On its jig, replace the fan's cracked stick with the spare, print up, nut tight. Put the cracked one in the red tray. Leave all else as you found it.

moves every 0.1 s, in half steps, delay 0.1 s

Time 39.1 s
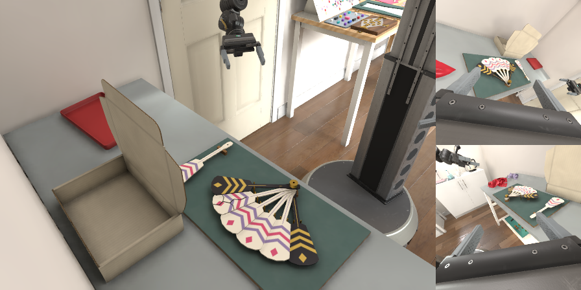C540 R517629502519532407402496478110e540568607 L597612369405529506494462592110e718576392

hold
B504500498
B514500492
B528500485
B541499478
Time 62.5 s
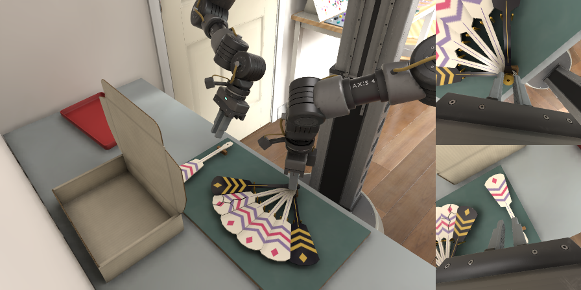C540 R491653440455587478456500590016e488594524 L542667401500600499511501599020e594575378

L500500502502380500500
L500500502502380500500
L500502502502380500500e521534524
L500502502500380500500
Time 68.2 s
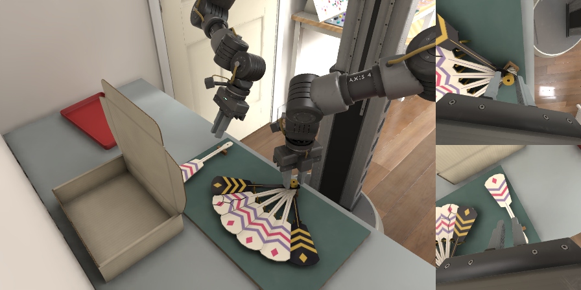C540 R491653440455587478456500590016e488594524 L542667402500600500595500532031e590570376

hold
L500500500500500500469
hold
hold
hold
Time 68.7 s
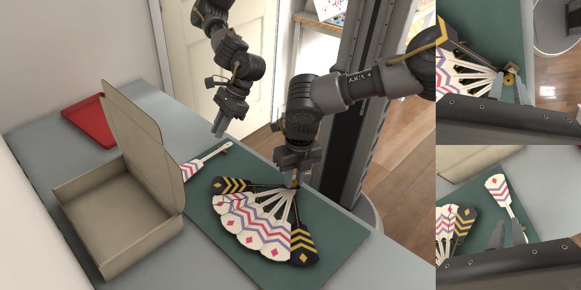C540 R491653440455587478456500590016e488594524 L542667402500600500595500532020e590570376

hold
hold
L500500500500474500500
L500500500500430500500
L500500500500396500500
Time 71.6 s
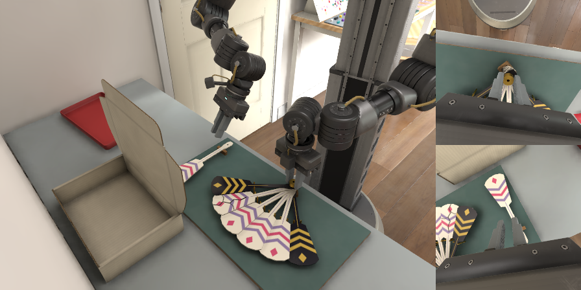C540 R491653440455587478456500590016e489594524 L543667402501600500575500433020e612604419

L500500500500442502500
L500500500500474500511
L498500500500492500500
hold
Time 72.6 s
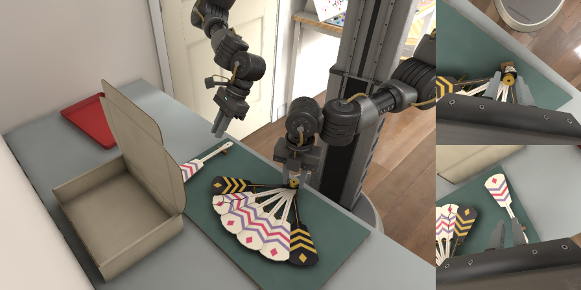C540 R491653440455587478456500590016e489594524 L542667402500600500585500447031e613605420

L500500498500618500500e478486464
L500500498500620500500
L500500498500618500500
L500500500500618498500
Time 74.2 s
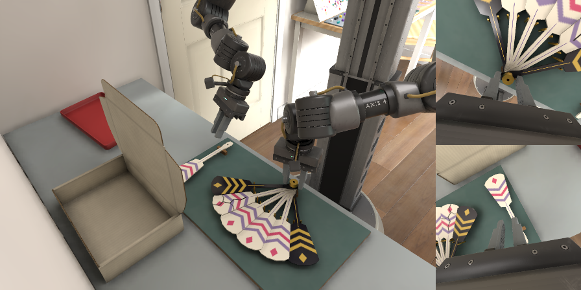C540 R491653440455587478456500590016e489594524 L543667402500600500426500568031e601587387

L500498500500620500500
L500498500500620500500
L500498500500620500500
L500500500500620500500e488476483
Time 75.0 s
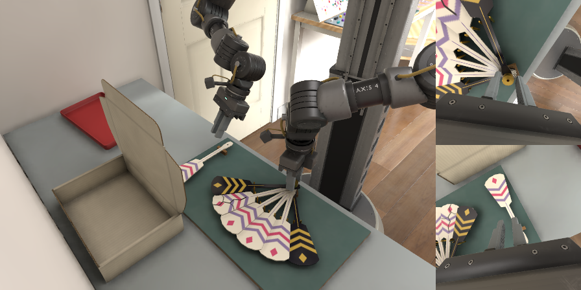C540 R491653440455587478456500590016e488594524 L543667402500600500575500567031e595575378

L500500500500582500500
L500500500500546500500
hold
L500498500500504500500
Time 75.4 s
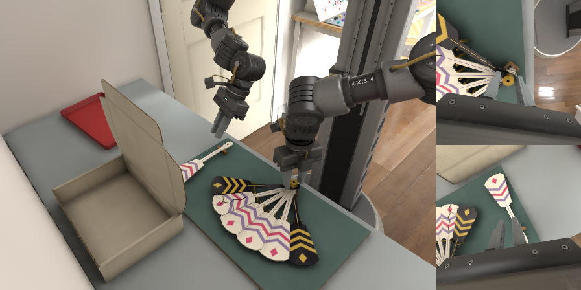C540 R491653440455587478456500590016e488594524 L542667402500600500595500532031e592572377

hold
L500500500
hold
L500500500500500500469
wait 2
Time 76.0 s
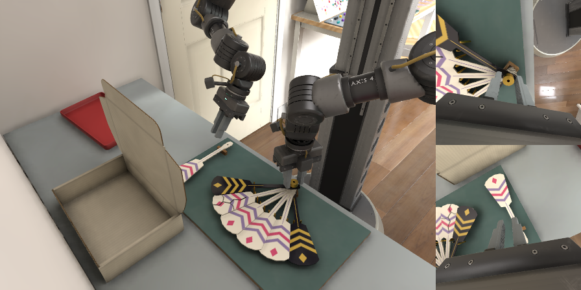C540 R491653440455587478456500590016e488594524 L542667402500600500595500532021e592572377

hold
L502500500500474500500
L500500500500430500500
L500500500500396500500
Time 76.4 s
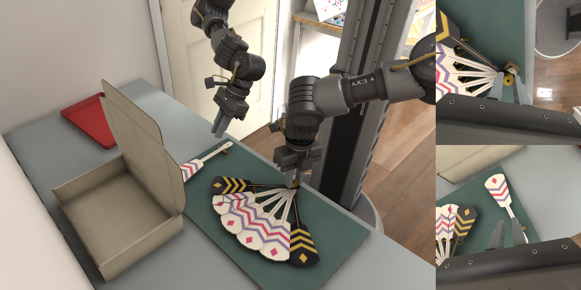C540 R491653440455587478456500590016e488594524 L542667402500600500586500551020e593574377

L500500500500382500500e522536518
L502500500500382500500
L502500500500380500500
L500500500500380500500
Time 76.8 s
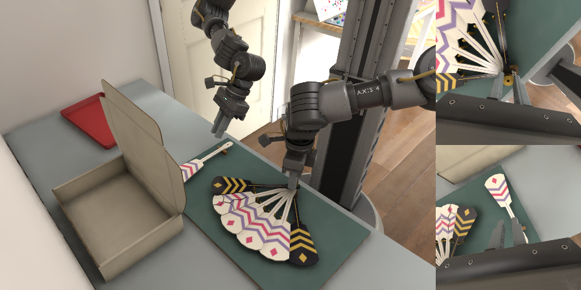C540 R491653440455587478456500590016e489594524 L542667401500600500521500598020e597580381

L500500500500382500500
L500500502500380500500
L500500502500380500500
L500500502500380500500e517530530
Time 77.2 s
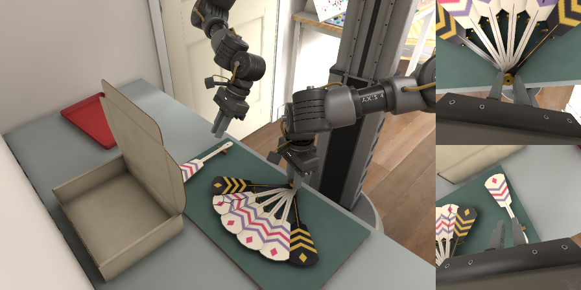C540 R491653440455587478456500590016e489594524 L542667401500600500442500581020e600585385

L500500502500380500500
L500500502500380500500
L500500502500380502500
L500500502500380502500
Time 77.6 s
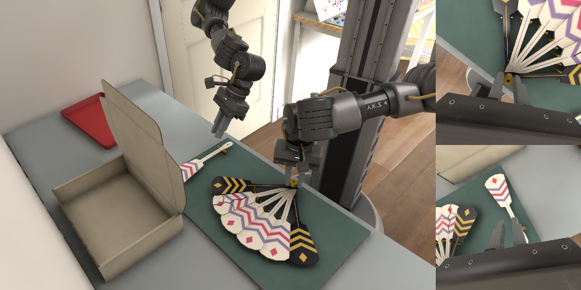C540 R491653440455587478456500590016e489594524 L543667401500600500401500511020e603591391

L500500502500382500500
L500500502502380500500
L498500502500382500500e513528547
L496500502500380502500e517536567
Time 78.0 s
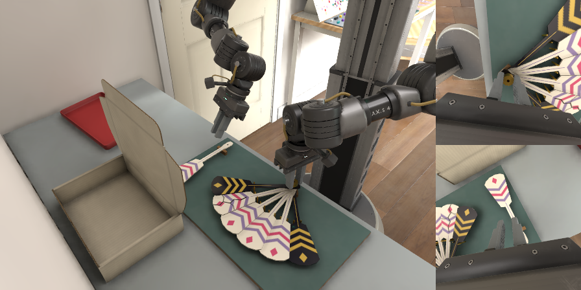C540 R491653440455587478456500590016e489594524 L543667401500600500425500434020e605595399

L496500502500382502500e525540584
L498500502500380502500
L498500502500380500500
L500502500498380500500
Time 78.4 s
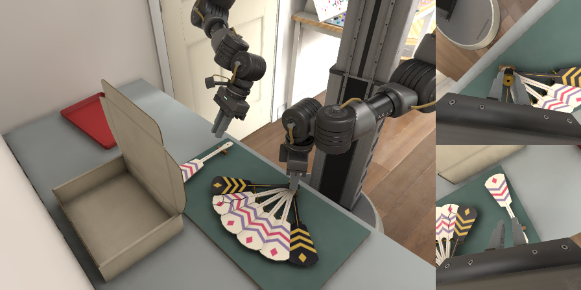C540 R491653440455587478456500590016e488593524 L543667402500600500498500400020e609602414

L500500500498380502500
L500500500498382502500
L498500500500380502500
L498500500500402500500
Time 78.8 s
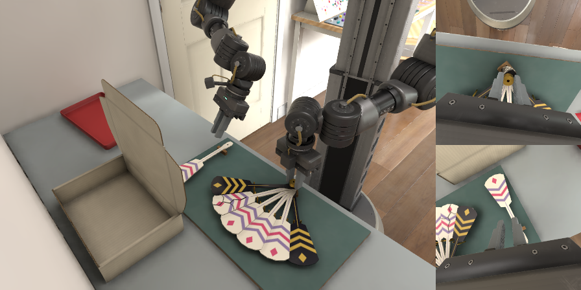C540 R491653440455587478456500590016e488594524 L543667402500600500573500432020e614605421

L500500500500438500500
L500500500498472500500
L500496498
L500492498500498500500
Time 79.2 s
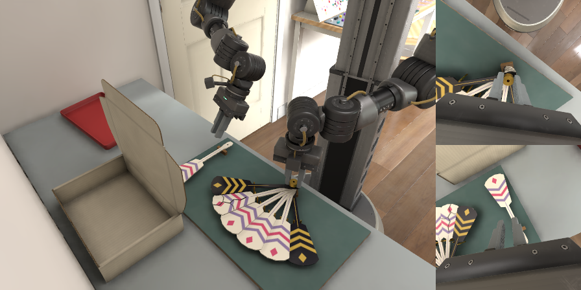C540 R491653440455587478456500590016e488594524 L543667402500600500590500456020e615606422

L500486500
L500486502
hold
L500498500
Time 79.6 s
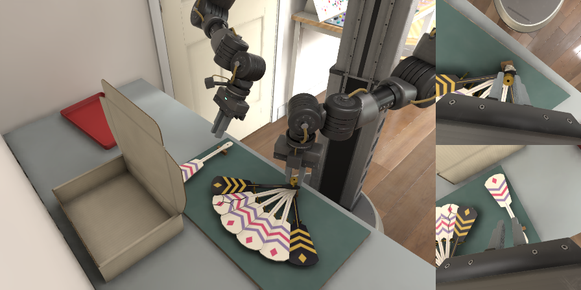C540 R491653440455587478456500590016e488594524 L543665402500600500590500456020e615606424

hold
hold
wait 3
R518504478502508500500 L509472491
R535506456502518500500 L522450478496500504500
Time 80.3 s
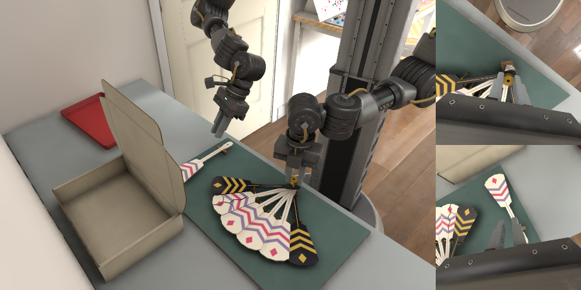C540 R491653439455587479457500590016e490594522 L543663401500600500590500456020e615606424

R553508434500526500500 L542456457487500513500
R560510425500530502500 L561480435480500520500
R564510419500532502500 L574496420475500525500
R564510421500532500500 L579500415475500527500
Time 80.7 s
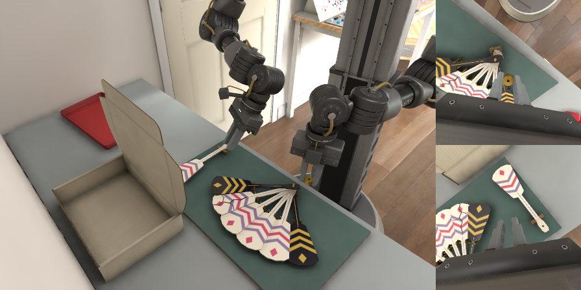C540 R503655425451586488476500597016e499599501 L553657390488599488589506456020e630609424

R562512423500532500500 L581500415475500527500e645500450
R560512427500532500500 L579498417475500527500
R553510436500532500500 L570496426477500525500
R543512449500528500500 L558496439482502520500
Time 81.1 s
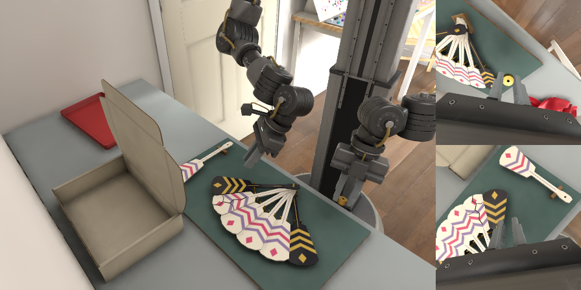C540 R514658410450586500499499600016e513599481 L569657373471591472588514454020e658607412

R534520458498518500500 L534498464489502511500
R525528469 L513500487
R514520482
hold
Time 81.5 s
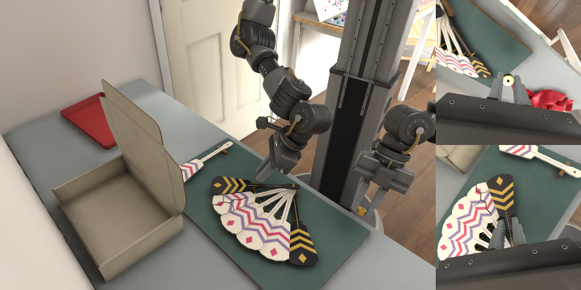C540 R520662403449586504507500600016e520596472 L574657368466588468587516453020e666604408

R500500500
hold
hold
R500516498500500498500
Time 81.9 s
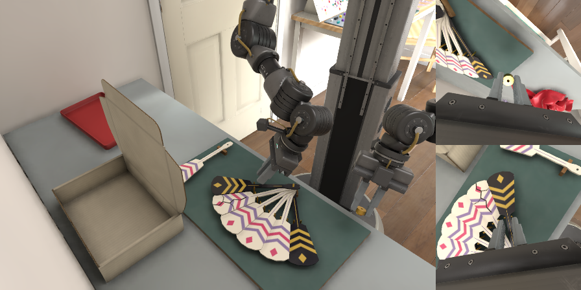C540 R520662403450586503507500600016e520596472 L574657369466588468587516453020e666604408

R498530498
R500534500
R500526500
R502516500
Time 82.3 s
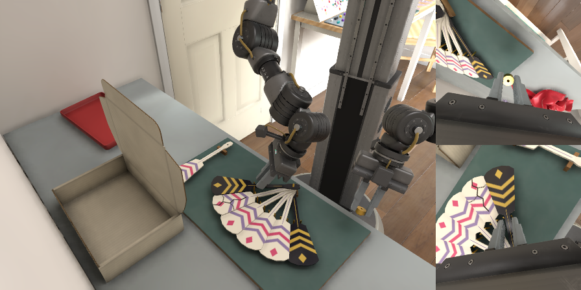C540 R520668403450587503507500600016e522596470 L573657369466588468587516453020e666604408

L500498500
R500500500
R498500500500500500484
hold
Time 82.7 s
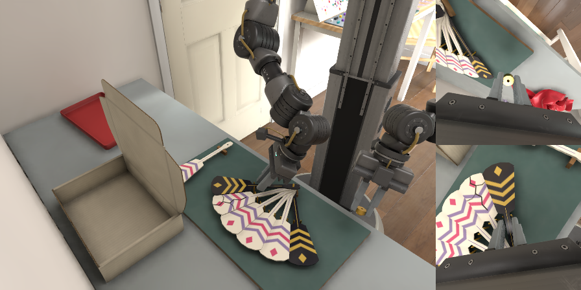C540 R520669403450587503507500600016e522596470 L573657368466588468587516453020e666604408

R500500500
L500500500
hold
hold
R500486500
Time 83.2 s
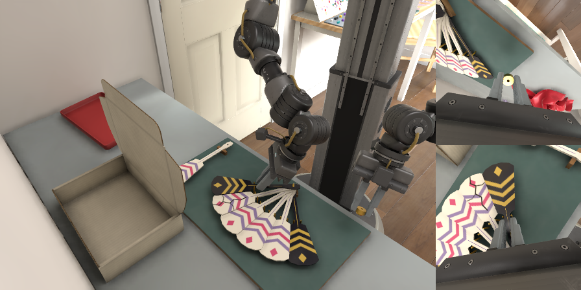C540 R520669403450587503507500600011e522596470 L573657368466588468587516453020e666604408

R500472500
R496464502500498500500
R491466507500492500500
R478480517502482500500
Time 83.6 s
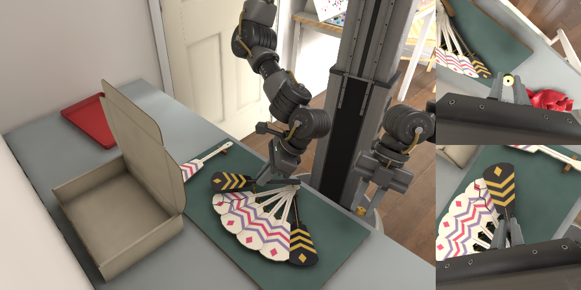C540 R519663403450587502504500600011e519597473 L573657368466588468587516453020e666604408

R468496524502472500500
R461506528500464500500
R459508529500462500500
R459508531500462500500
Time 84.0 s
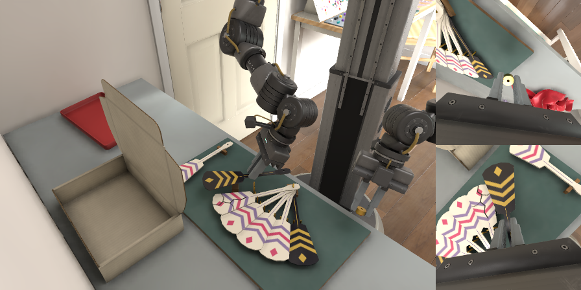C540 R512663408451587491482500598011e509598482 L573657368466588468587516453020e666604408

R459508531500462500500
R461508530500462500500
R459506529500462500500
R461508530500462500500
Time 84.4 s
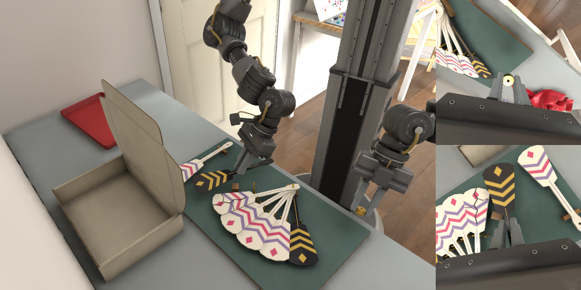C540 R504664414455587479456500590011e497596493 L573657368466588468587516453020e666604408

R461508530500462500500e441476549
R469512526500466498500
R476516519500472498500
R483530514500482500500
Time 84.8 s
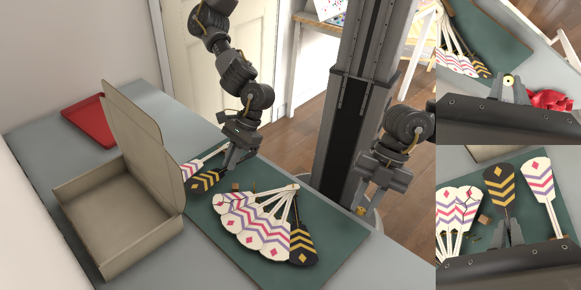C540 R498667419462587469436500577011e486591501 L573657369466588468587516453020e666604408

R489544509
R494542503
R498528500
R500514502
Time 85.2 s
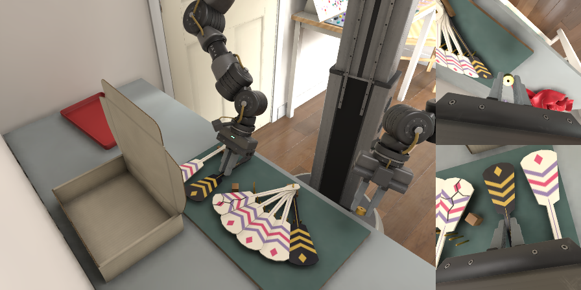C540 R496674420463587468434500575011e486590499 L573657368466588468587516453020e666604408

R500504502
hold
hold
R500500500500500500512
hold
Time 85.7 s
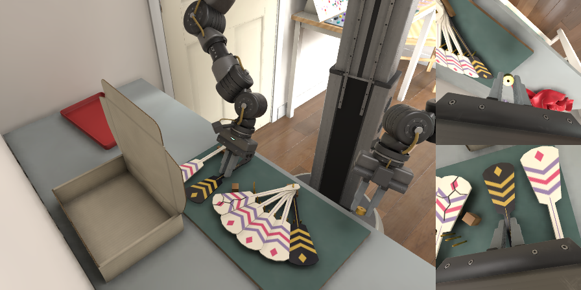C540 R496675420463587467434500575011e486590499 L573657368466588468587516453020e666604408

hold
hold
R502488500
R502468498
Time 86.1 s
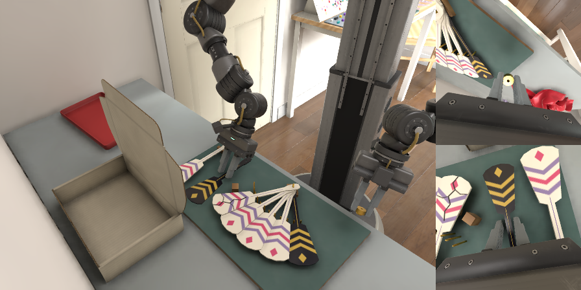C540 R496674420463587467434500575023e486590499 L573657368466588468587516453020e666604408

R509458491500504500493
R522464478500512500500
R540472459500522500500
R556476444500532500500
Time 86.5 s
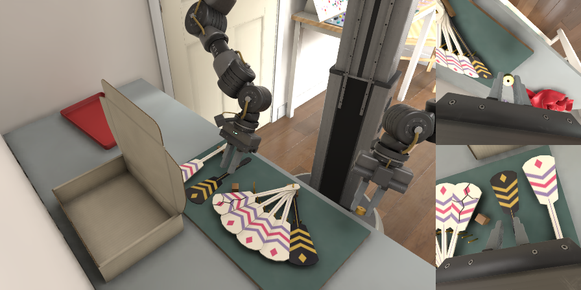C540 R500667416461587470440500580016e490592497 L573657369466588468587516453020e666604408

R565476435500536502500
R569476432500538502500
R562476437500536502500
R551482448500536500500
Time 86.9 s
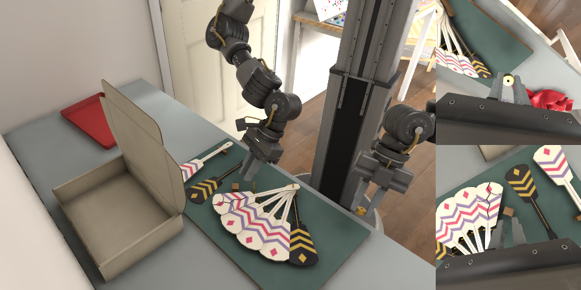C540 R513663403454587481462500592016e506596481 L573657368466588468587516453020e666604408

R540494459500530500500
R535508466
R525512475498506502500
R513508489
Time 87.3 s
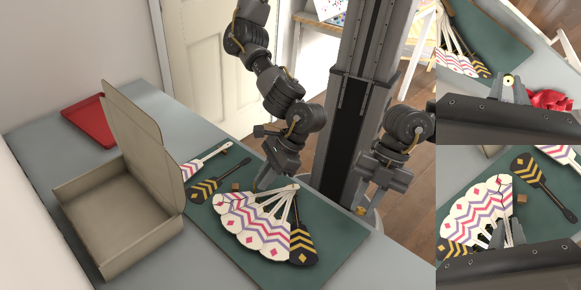C540 R520663396451587488475500597016e516595471 L573657368466588468587516453020e666604408

hold
hold
hold
R498516500500500498500
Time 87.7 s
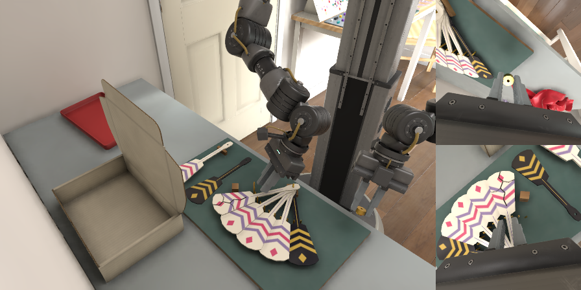C540 R521663396451586487475500597016e516594470 L573657368466588468587516453020e666604408

R498530500
R500534500
R500526500
R500514500
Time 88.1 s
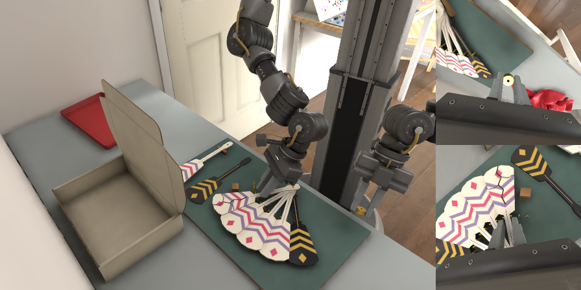C540 R520669396452587488475500597016e518594469 L573657368466588468587516453020e666604408

R500506500
hold
R500500500500498500484
hold
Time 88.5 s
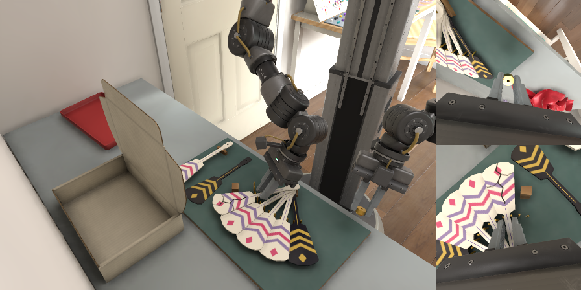C540 R520670395452587487475500597013e518594469 L573657368466588468587516453020e666604408

hold
hold
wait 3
R500486502
R500472502
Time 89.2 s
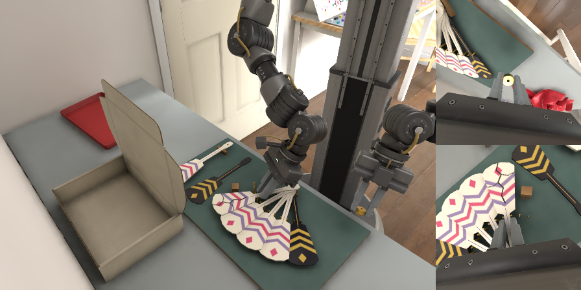C540 R520670396452587487475500597011e518594469 L573657368466588468587516453020e666604408

R495460507
R486460516500502500500
R462472536500504500500
R440488559502508500500
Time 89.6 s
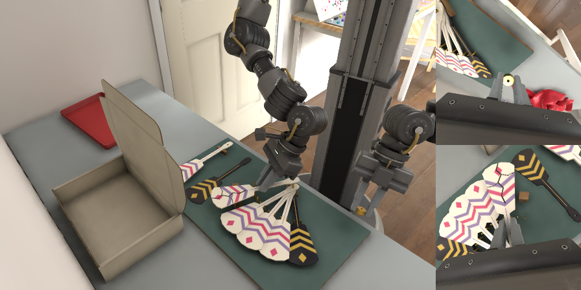C540 R518662398452587487475501597011e513596475 L573657368466588468587516453020e666604408

R424498575502508500500
R418498579500508500500
R417498584500508500500
R416498582500510502500
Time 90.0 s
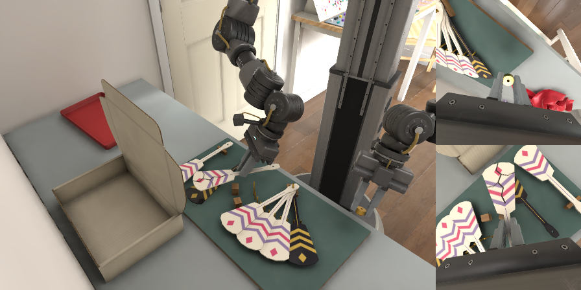C540 R503661412452587490480500598011e503598491 L573657368466588468587516453020e666604408

R418500581500510502500
R418500579500508502500
R416498582500508500500
R416498582500508500500
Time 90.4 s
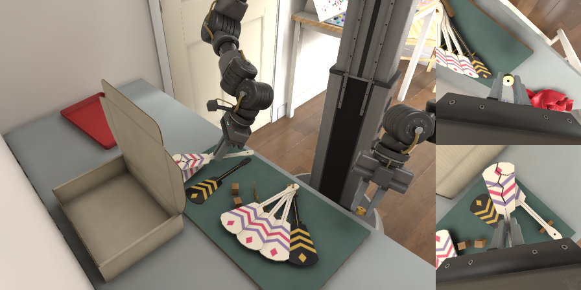C540 R487661429451587493486500599011e495598508 L573657368466588468587516453020e666604408

R417498584500510500500
R418498581500510502500
R418498579500508502500e490490576
R418498581500508502500e496490575
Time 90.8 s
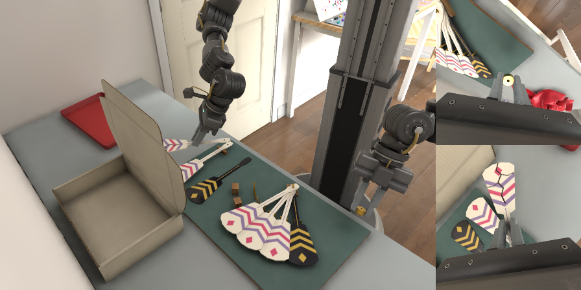C540 R470661445450587496493500600011e492596524 L573657369466588468587516453020e666604408

R419498583500508500500e499488568
R416496582500508502500e495484561
R416498582500508502500e498484557
R418500581500510500500e499486550
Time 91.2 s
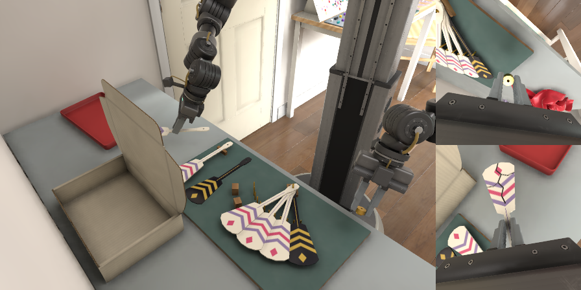C540 R453660461450587499498500600011e492593537 L573657369466588468587516453020e666604408

R416498582500510500500e495484543
R414498580500512502500e492484533
R409498572500516502500e490486519
R407500567500522500500e486488502
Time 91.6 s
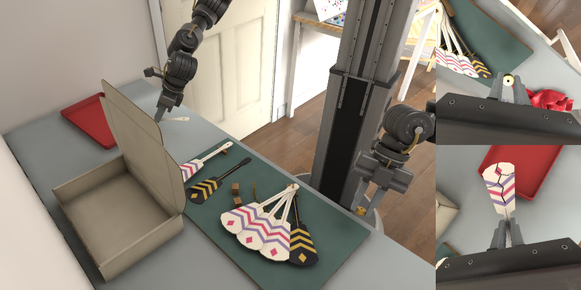C540 R436660478450587503506500600011e491590544 L573657368466588468587516453020e666604408

R400498561500528500500
R399502553500532500500
R403504547500532502500
R406506540500528502500
